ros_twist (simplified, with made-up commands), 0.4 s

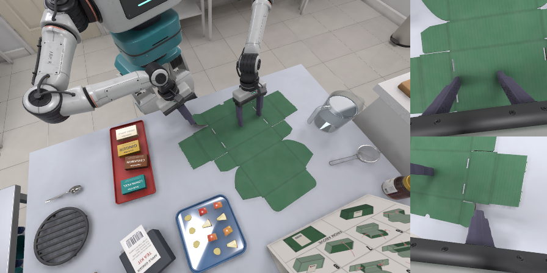R 424 -104 815, 28 19 -94, -18 -95 -25, 0. L 574 103 778, 27 -5 -96, -19 -98 0, 89. Base. Camera 800 -338 1496, -36 29 -88, 68 73 -4

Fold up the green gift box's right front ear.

right_twist: {linear: {x: 0.026, y: 0.147, z: 0.004}, angular: {x: -0.02, y: 0.00, z: -0.02}}
right_gripper: {position: 0.000}
left_twist: {linear: {x: 0.002, y: 0.001, z: 0.000}, angular: {x: 0.01, y: 0.01, z: -0.01}}
left_gripper: {position: 0.090}
cmd_vel: {linear: {x: 0.000, y: 0.000}, angular: {z: 0.000}}
